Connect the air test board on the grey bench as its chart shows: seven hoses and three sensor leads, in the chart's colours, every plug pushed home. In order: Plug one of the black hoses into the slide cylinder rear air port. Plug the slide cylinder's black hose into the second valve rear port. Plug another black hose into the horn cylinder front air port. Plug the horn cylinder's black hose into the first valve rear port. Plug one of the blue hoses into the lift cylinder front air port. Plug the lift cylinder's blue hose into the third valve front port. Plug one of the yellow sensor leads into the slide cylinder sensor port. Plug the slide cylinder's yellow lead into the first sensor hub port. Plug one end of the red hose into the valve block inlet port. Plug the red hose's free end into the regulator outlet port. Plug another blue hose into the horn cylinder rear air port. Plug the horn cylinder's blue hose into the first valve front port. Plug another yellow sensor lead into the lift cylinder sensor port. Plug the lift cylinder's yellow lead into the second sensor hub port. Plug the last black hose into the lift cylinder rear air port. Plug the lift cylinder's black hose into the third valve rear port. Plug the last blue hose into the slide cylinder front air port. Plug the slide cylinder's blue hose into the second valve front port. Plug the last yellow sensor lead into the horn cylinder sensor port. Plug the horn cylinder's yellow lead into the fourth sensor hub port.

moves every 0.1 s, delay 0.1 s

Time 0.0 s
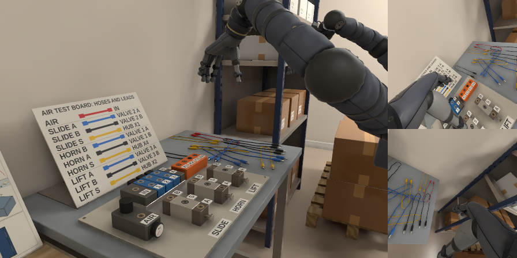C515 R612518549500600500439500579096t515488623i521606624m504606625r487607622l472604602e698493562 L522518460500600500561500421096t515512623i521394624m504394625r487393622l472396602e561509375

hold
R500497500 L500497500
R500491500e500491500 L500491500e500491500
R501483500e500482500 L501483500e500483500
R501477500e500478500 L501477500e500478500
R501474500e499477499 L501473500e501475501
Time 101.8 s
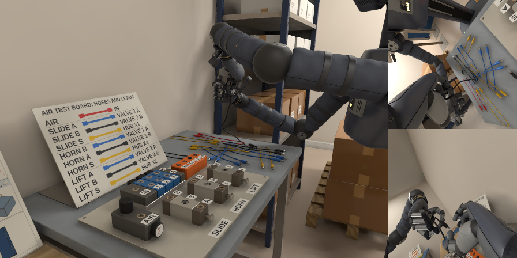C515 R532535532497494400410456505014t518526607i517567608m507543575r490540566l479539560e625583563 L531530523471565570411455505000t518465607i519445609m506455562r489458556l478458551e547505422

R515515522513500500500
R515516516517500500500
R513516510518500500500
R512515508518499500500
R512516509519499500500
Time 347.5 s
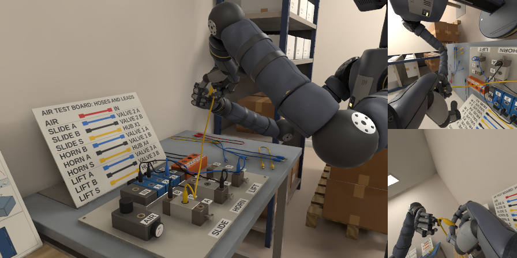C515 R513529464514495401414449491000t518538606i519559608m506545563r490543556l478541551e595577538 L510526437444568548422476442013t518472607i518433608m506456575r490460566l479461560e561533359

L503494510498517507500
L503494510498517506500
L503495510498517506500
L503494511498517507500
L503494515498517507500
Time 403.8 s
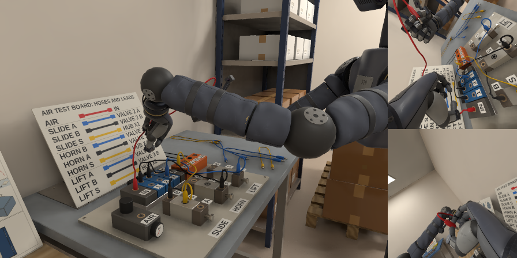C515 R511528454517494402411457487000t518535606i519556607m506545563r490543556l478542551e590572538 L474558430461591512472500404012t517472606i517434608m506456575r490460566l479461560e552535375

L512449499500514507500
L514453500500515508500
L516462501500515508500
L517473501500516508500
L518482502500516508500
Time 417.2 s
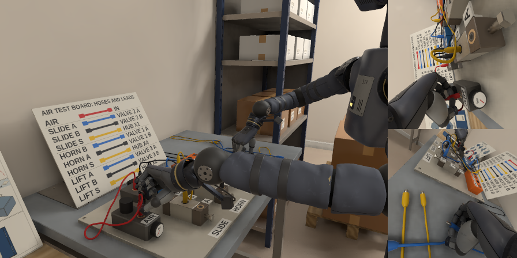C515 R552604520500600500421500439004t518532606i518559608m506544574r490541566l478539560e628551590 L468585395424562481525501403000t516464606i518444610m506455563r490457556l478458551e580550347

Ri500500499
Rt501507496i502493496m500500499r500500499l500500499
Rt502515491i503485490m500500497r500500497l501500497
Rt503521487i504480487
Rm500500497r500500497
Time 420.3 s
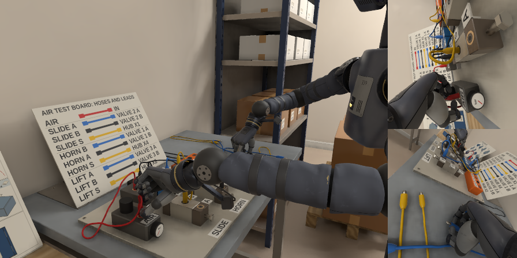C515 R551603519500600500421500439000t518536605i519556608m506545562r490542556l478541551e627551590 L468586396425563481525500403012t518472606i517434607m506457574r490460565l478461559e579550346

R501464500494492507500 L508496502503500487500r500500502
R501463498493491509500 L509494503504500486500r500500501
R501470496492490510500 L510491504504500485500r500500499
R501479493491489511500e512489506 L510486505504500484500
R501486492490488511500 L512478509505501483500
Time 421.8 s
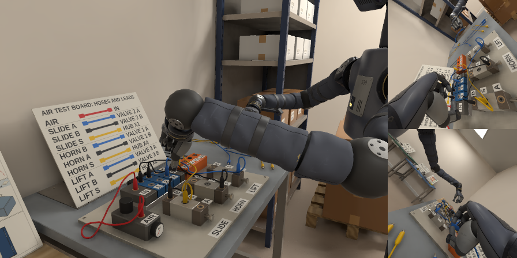C515 R550571505463574443486435425000t518536605i519556608m506545562r490542556l478541551e637555590 L489564414470592527484523404012t518472606i517433608m506457574r490460566l479461559e568543354

R499490490491488512500 L513488516509517498500
R499490491491489512500 L514489517509517498500
R498490490491489511500 L516490519509516498500
R499490490491488511500 L520492522509516499500e494503510
R499490490491488511500 L522494524509516499500
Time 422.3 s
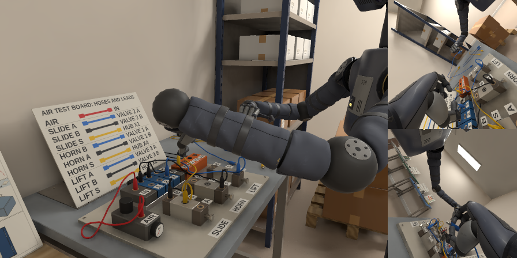C515 R549565499463554424517424438000t518536605i519556608m506545562r490542556l478541551e631567581 L498557424485586550456539419013t518472606i517433608m506457574r490460566l479461559e563545361

R498490489491488511500 L524495525509516498500
R497490489491488511500 L525496527509516498500
R498490490491488511500 L525497528509516498500
R498489490491489511500e478512474 L525496528509517498500
R498489489491489511500e477511472 L526496528509517499500
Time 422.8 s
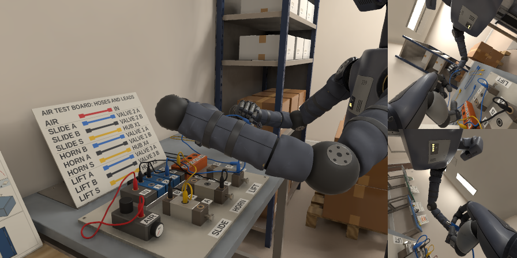C515 R549559493473532409547422459000t518536605i519556608m506545562r490542556l478541551e620575570 L512554439505576565436553444013t518472606i517433608m506457574r490460566l479461559e560550369

R498490489491488511500e475505475 L526497529509516499500
R498490489491488511500 L525497529509516498500
R497490489491489511500 L525496529509516498500
R497492490493490509500 L525496529509516499500e494507525
R499493492494492507500 L525496530509516499500e494505527
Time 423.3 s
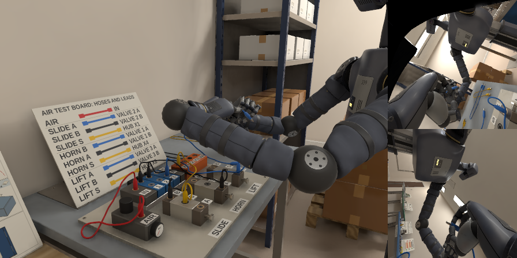C515 R548552487490511401569429485000t518536605i519556608m506545562r490542556l478541551e606578556 L527551455529563572425561476013t518472606i517433608m506457574r490460566l479461559e558555381

R500495496497496504500 L525496533508516498500e495506531
L523497536507514499500e495505534
L515498537505509500500e496502532
R500500500500500500500 L507499533e496499526
L503500519
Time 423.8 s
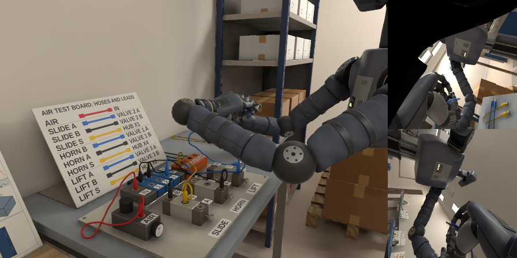C515 R548550485497505400575434494000t518536605i519556608m506545562r490542556l478541551e602577552 L540549473549553570423564505013t518472606i517433608m506457574r490460566l479461559e555558398

R500500499
hold
L500500499500500500500
hold
hold
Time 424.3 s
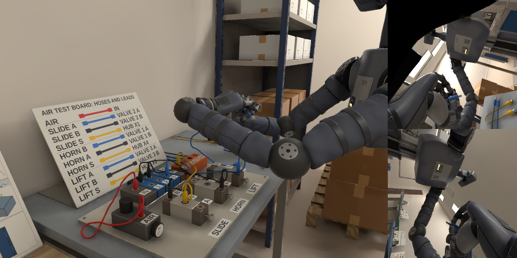C515 R548550485497505400575434494000t518536605i519556608m506545562r490542556l478541551e602577552 L541549478549552570423564506013t518472606i517433608m506457574r490460566l479461559e554557401

hold
R501500500
R502500501
hold
hold
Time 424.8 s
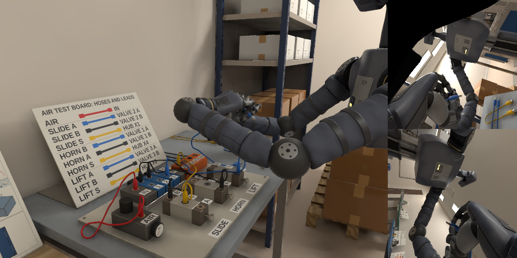C515 R548550485497505400575434494000t518536605i519556608m506545562r490542556l478541551e602577552 L541549478549552570423564506013t518472606i517433608m506457574r490460566l479461559e554557402

R500499500
hold
hold
L501499501
L507498507
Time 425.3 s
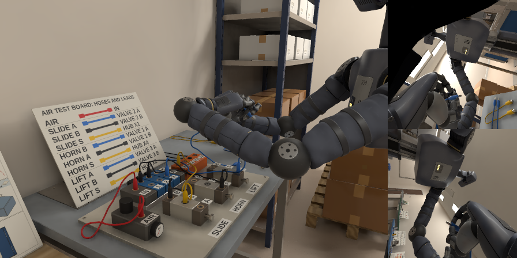C515 R548550485497505400575434494000t518536605i519556608m506545562r490542556l478541551e602577552 L541549478549552570423564506013t518472606i517433608m506457574r490460566l479461559e554557402

L514497514500500501500
L515498519
L512498521
L507498519
L503499515
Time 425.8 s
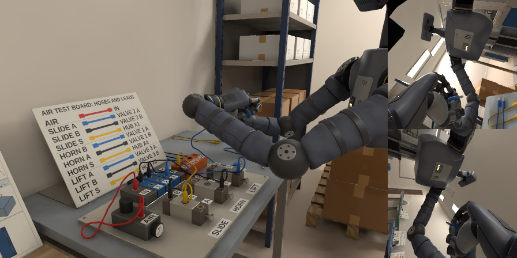C515 R548550485497505400575434494000t518536605i519556608m506545562r490542556l478541551e602577552 L547548487549553570423563506013t518472606i517433608m506457574r490460566l479461559e555559405

L501500509
hold
hold
hold
hold
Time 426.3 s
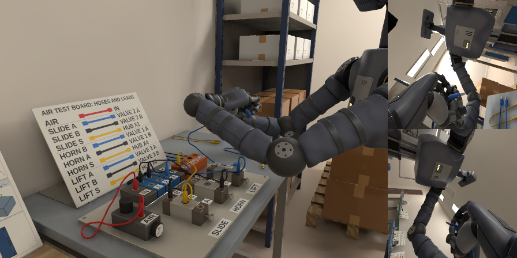C515 R548550485497505400575434494000t518536605i519556608m506545562r490542556l478541551e602577552 L547548490549553570423563506012t518472606i517433608m506457574r490460566l479461559e555559408

hold
hold
hold
hold
hold
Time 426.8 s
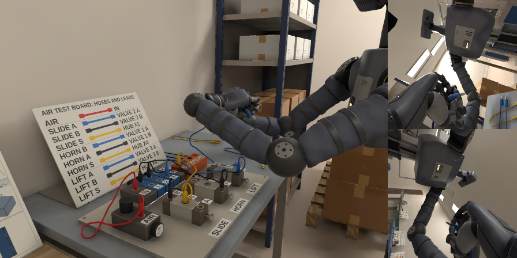C515 R548550485497505400575434494000t518536605i519556608m506545562r490542556l478541551e602577552 L547548490549553570423563506013t518472606i517433608m506457574r490460566l479461559e555559408

hold
hold
hold
hold
hold
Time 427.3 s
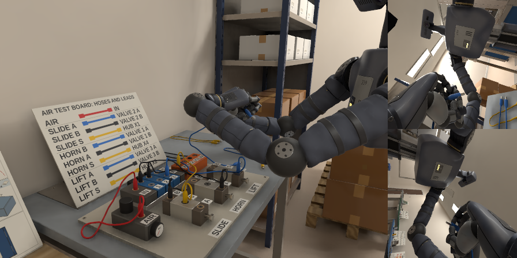C515 R548550485497505400575434494000t518536605i519556608m506545562r490542556l478541551e602577552 L547548490549553570423563506013t518472606i517433608m506457574r490460566l479461559e555559408

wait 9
Lm500499500
hold
hold
hold
Lm500501500
hold
hold
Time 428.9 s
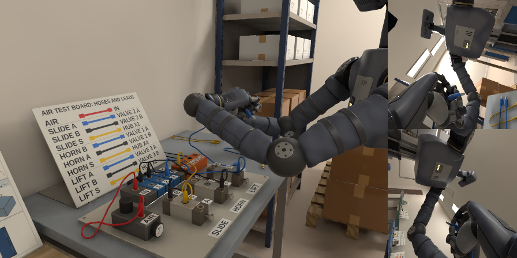C515 R548550485497505400575434494000t518536605i519556608m506545562r490542556l478541551e602577552 L547548490549553570423563506013t518472606i517433608m506456574r490460566l479461559e555559408

Rt502518489i505480486r500501500l500501500
hold
Lm500500501
hold
hold
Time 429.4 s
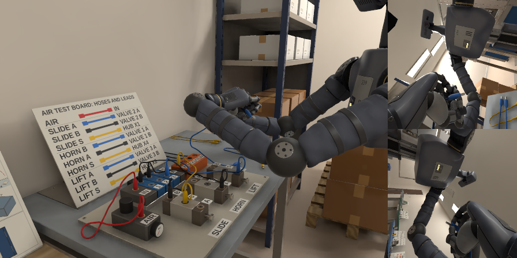C515 R548550485497505400575434494000t518536605i519556608m506545562r490543556l478542551e602577552 L547548490549553570423563506012t518472606i517433608m506457574r490460566l479461559e555559408

hold
hold
Lm500499500
hold
hold
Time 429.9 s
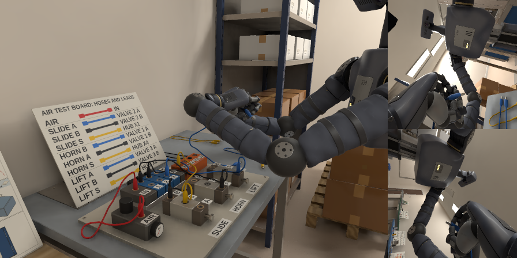C515 R548550485497505400575434494000t518536605i519556608m506545562r490543556l478542551e602577552 L547548490549553570423563506013t518472606i517433608m506456574r490460566l479461559e555559408

Lt500495500i501505500
hold
Li500505500
Li500505500
Li500505500
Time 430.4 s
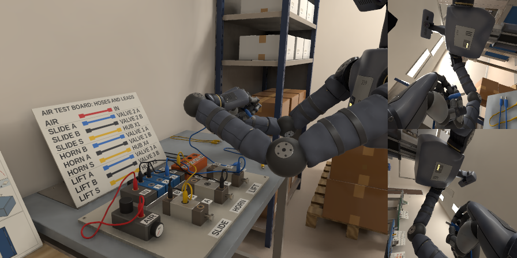C515 R548550485497505400575434494000t518536605i519556608m506545562r490543556l478542551e602577552 L547548490549553570423563506006t518468606i518438608m506456574r490460566l479461559e555559408

Lt500502500i501505500
Lt500504500i501505500
Li500503500
Lt501492497i501506496m500501499r500500499l500500499
Lt502483493i503512491m500500497r500500497l501500498
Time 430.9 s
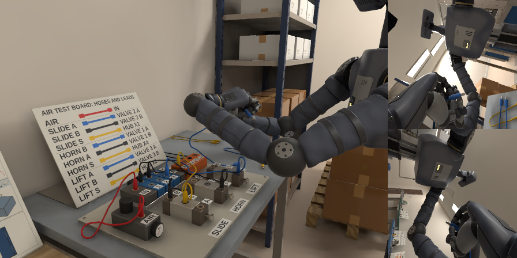C515 R548550485497505400575434494000t518536605i519556608m506545562r490543556l478542551e602577552 L547548490549553570423563506006t518471606i519444608m506456574r490460566l479461559e555559408

Lt502477488i504518486m500500497l501500497
Li504518488m500500497r500500497
Rt500511494i502488493 Lt502480488i504519487m500500497r500500497l501500497
Rt500501500i500498500 Lt502479487m500500497r500500497
Rt500499500i499501500 L500500500i505520485m500500497r500500497l500499498
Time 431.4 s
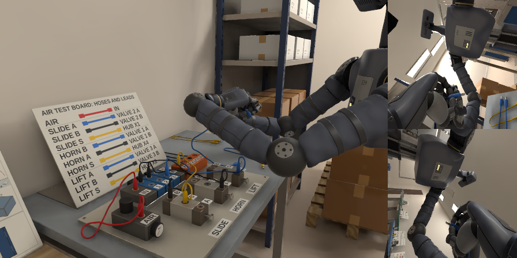C515 R548550485497505400575434494000t518536606i521556608m506545562r490543556l478542551e602577552 L547548490549553570423563506000t518465606i519444608m506456570r490460562l479461555e555559408

Rt500497501i497502500 Lt503479487m500500497r500500497l500500498
Rt500497500i499503499
Rt500494501i499508499m500499502r500499502l500499501 Li505521485m500500497r500499497l500499498
Rt500493501i499509499m500499506r500497503l501498503
Rt499498500i499505500m500500507r500498506l501497504 Lm500500497
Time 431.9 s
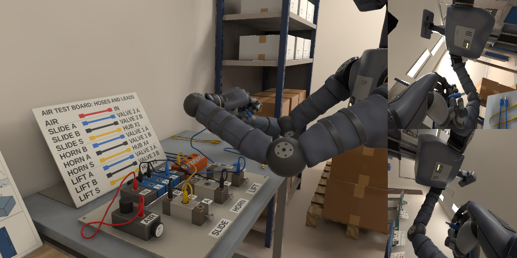C515 R548550485497505400575434494008t518530607i518562608m506544564r490542557l478541552e602577552 L547548490549553570423563506000t518465606i518444609m507456566r491459558l479460552e555559408

Rm500500506r500499505l501499505 Lr499499499l500499499
Rm500500506
R500500505t500498500i500502500r500500502l501499502
R500500516m500500503r500500502l500500502 Lm500499499r500499499
R498502523t500498500r500500502
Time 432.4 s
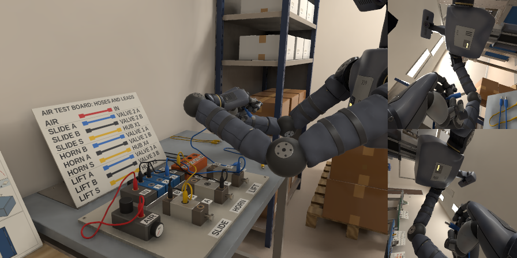C515 R548550487497505400575434494012t517528607i517567608m506544573r490540563l479539557e602577552 L547548490549553570423563506000t518465606i518444609m507456563r490458557l478459551e555559408

R495504524r500500502l500500502
R495504518r500500502
R497502508
hold
hold
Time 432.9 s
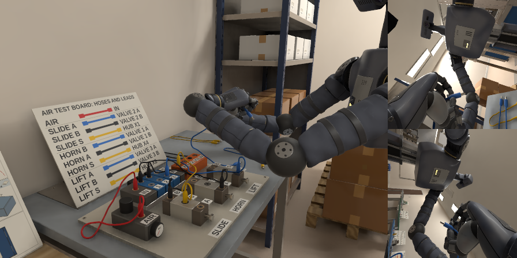C515 R546551496497505400575434494014t517527607i517568608m506544574r490540566l479539560e602575555 L547548490549553570423563506000t518465606i518444609m507455563r490458556l478459551e555559408

hold
R500504501505500500500e500494508 L496500495499495502500
R499507502511501499500 L492501490497489504500e501500476
R499509503516502498500 L491501488496488504500e502500472
R499510502518502498500 L492500488497489503500
R499511503519502498500 L495500494498493502500
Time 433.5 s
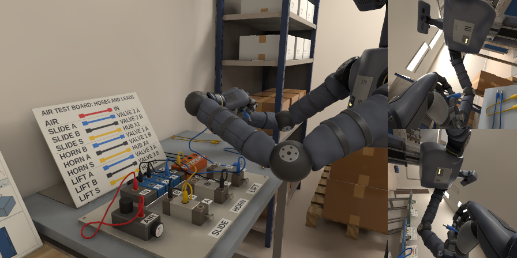C515 R546555497496520402573434483014t517527607i517568608m506544574r490540566l479539560e602572560 L544549487537557573420560494000t518465606i518444609m507455563r490458556l478459551e555559400

R498511504519502498500 L498500499
R498512503518502497500
R499511502518502498500
R499511502519502498500
R498511502519502498500
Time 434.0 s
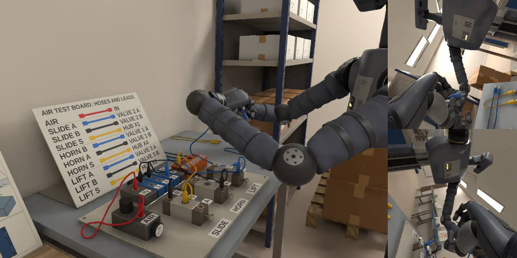C515 R545562499494553415569441458014t517527607i517568608m506544574r490540566l479539560e601565566 L542549485532559574420558488000t518465606i518444609m507455563r490458556l478459551e556559397

R498511502519502498500e495485508
R499512502519502497500e495485507
R499512502518502498500e494487504
R498512501518502498500
R498512501519502498500
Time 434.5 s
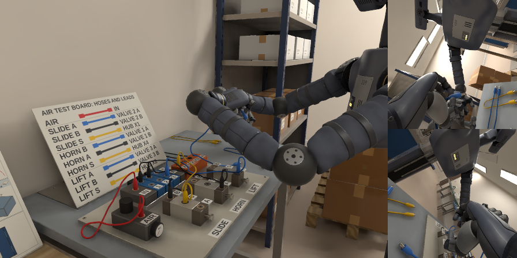C515 R544570501494580440565457437014t517527607i517568608m506544574r490540566l479539560e599558569 L542549485532559574420558488000t518465606i518444609m507455563r490458556l478459551e556559397

R498512501519502498500
R498512501518502498500
R499512501518502498500
R499513500519502498500
R498514500519502498500
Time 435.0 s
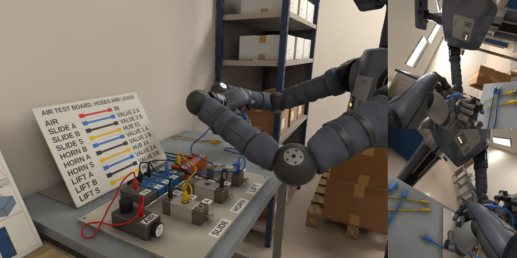C515 R543578502497596472561479423014t517527607i517568608m506544574r490540566l479539560e594552568 L542549485532559574420558488000t518465606i518444609m507455563r490458556l478459551e556559397

R498520501517502498500
R499527501514501498500
R499530500508501499500e498504495
R500528500
R500518501
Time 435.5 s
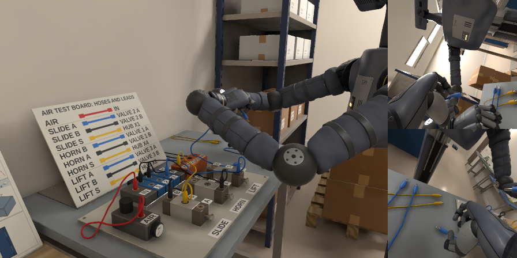C515 R542591504500600499558499419014t517527607i517568608m506544574r490540566l479539560e589551564 L542549485532559574420558488000t518465606i518444609m507455563r490458556l478459551e556559397

hold
hold
hold
hold
R501507500501496500500
R501514500501493500500
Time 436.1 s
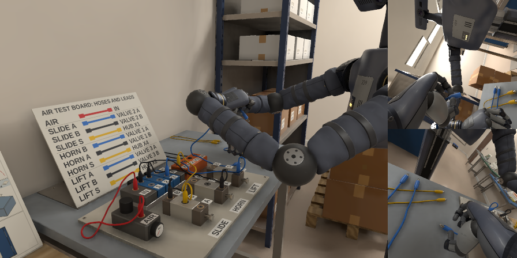C515 R542595504500600500558500418014t517527607i517568608m506544574r490540566l479539560e590553564 L542549485532559574420558488000t518465606i518444609m507455563r490458556l478459551e556559397

R500518499500495500500
R500519499500498500500
R501512500
hold
R500500500
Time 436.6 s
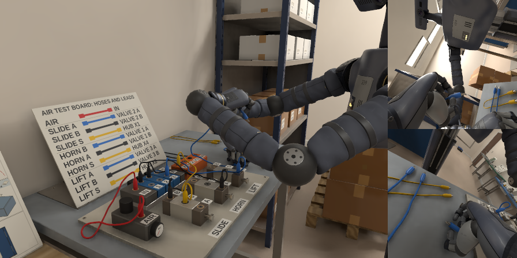C515 R543604504500600500564500423014t517527607i517568608m506544574r490540566l479539560e590556561 L542549485532559574420558488000t518465606i518444609m507455563r490458556l478459551e556559397

Rt500504500i500496500
Rt500505500i500495500
hold
Ri500495500
Rt500501500i500495500
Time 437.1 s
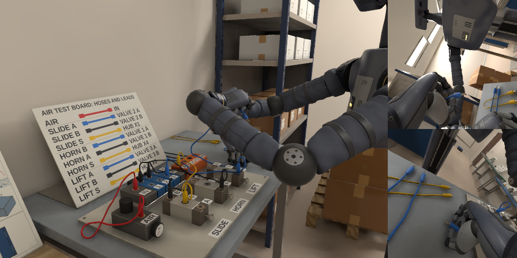C515 R542604504500600500563500423007t517531607i518563608m506544574r490540566l479539560e590556561 L542549485532559574420558488000t518465606i518444609m507455563r490458556l478459551e556559397

Rt500501500
Rt500502500i500495500
Rt500503500i500495500
Rt500504500
Rt501503498i501497498
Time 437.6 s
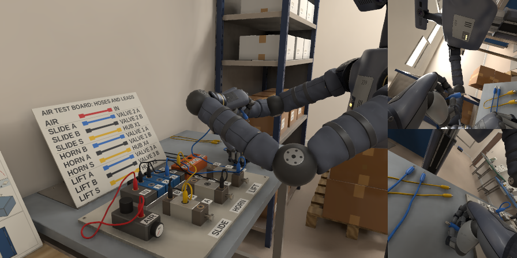C515 R543603504500600500563500423002t517533607i518557608m506544574r490540566l479539560e590556561 L542549485532559574420558488000t518465606i518444609m507455563r490458556l478459551e556559397

Rt501511493i502490493m500500498r500500497l500501498
Rt503518488i504483488m500500497l501500497
R500498500t503519488i504482488m500500497r500500497l501501497 L500500499500499500500
R500485501497499501500t502519489i504481488m500500497r500500497l501501497 L496500495499495502500
R500470501494499501500m500500497r500500497 L492501490497490503500
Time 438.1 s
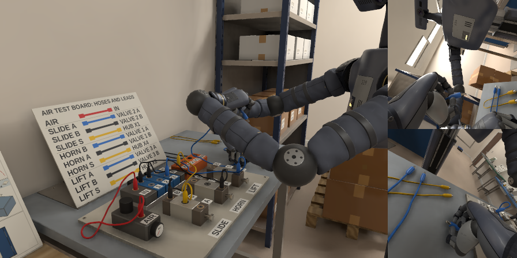C515 R542603504500600500564500423000t518536604i519556607m507544571r490540563l479539557e590556561 L542549485530559574420558486000t518465606i518444609m507455563r490458556l478459551e556559396

R501462501490500501500m500500497l500500498 L489502486496486504500
R502460500487500501500i504481487m500500497r500500497l500500498e505492512 L488503484495484505500
R503466500485499502500e507495512 L487502484495483505500
R503475499483499502500t504518489m500500497r500501497l500501498 L487502485495482505500
R504482499482499502500 L487503485495482506500
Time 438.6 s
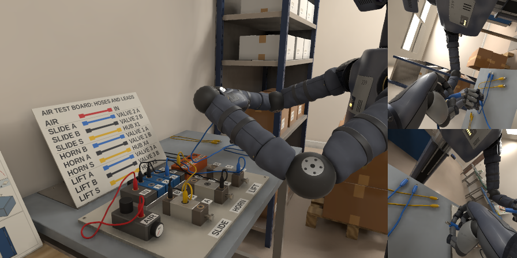C515 R543583503496597477565485425000t517536605i519556608m507544567r490540559l479540553e592552567 L534550477503567574423549459000t518465606i518444609m507455563r490458556l478459551e559559383

R504484499482499502500i504481486m500500497r500501498l500501498 L487503485495483506500
R504485498482499502500 L487503485495483505500
R504485498481499502500 L487503485495483505500e509492475
R503485498481499502500t503518490m500501499r500501499l500501499 L487503486495483505500e509490476
R503485498482499502500 L487502486495483506500
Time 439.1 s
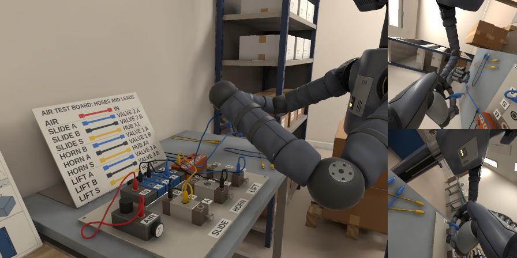C515 R545574501493583445567463436000t518536605i519556608m507544563r490542557l478541551e598557570 L526552469473573563437536431000t518465606i518444609m507455563r490458556l478459551e564557368

R504486498482499502500 L487503486495483506500
R504486498482499502500 L486504486495483505500
R503486497482499502500 L486503486495483505500
R503486497482499502500e506510497 L486503486495483505500
R504486497482499502500 L486503486495483506500
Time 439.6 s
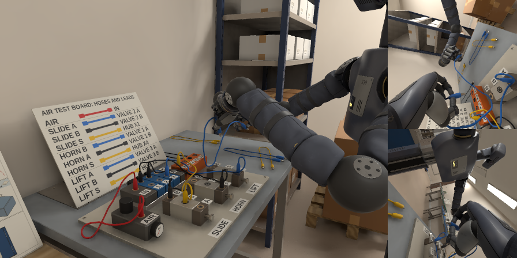C515 R547565499491559420570447453000t518536605i519556608m507545563r490542556l478542551e603564569 L517554460448574542460523411000t518465606i518444609m507455563r490458556l478459551e569552358

R504486497482499502500 L486503487495483506500
R504486497481499503500 L486503487495482505500
R504486497481499503500 L486504487495482505500
R503487496482499502500 L486504487495483506500
R503487496483499502500 L485504487494483506500
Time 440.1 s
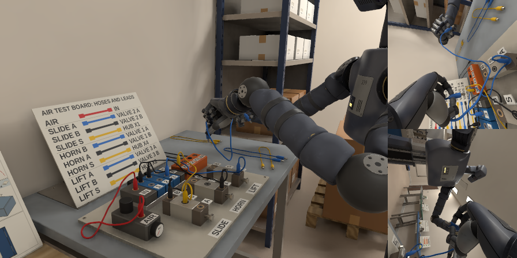C515 R549555497491527404574438475000t518536605i519556608m507545563r490542556l478542551e606571564 L508556452431571515491511401000t518465606i518444609m507455563r490458556l478459551e571550355

R503488496485499502500e501510490 L485505487494483505500
R502491497488499501500e501507492 L485507487495483505500
R501496499493499500500 L487517489495485505500
L490528492496488504500
L494534495498493502500
